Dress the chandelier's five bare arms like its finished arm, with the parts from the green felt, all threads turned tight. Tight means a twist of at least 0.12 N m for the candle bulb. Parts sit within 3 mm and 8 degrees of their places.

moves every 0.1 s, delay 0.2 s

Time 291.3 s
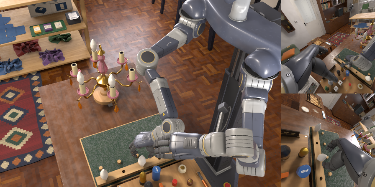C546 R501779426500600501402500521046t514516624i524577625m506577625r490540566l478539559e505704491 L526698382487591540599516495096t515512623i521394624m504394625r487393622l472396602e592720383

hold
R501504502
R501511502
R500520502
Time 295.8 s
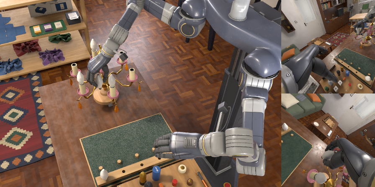C546 R450732494500600499414500450027t515526624i524568625m506569625r490543556l478542551e494681584 L526698383487591540599516495096t515512623i521394624m504394625r487393622l472396602e592720383

R472484541500488501500e509509512
R471485541500488500500e506508508
R471487542500487500500e501508502
R471490542501488500500e497507497
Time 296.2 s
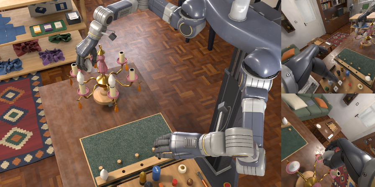C546 R437724512500600500425500434027t515526624i524568625m506569625r490543556l478542551e500685594 L526698383487591540599516495096t515512623i521394624m504394625r487393622l472396602e592720383

R470495542501489501500e493507493 Le498500500
R470502541500489501500e490506489
R473514538500489500500e488510486
R477525534501489500500e487513483
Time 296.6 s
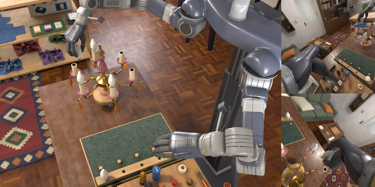C546 R423720531500600500438500422027t515526624i524568625m506569625r490543556l478542551e500688594 L526698383487591540599516495096t515512623i521394624m504394625r487393622l472396602e592720383

R485534524501491501500e490515487
R492536513501493501500e493514490
R497528506501496501500
R500517502t502508498i499497499m499495498
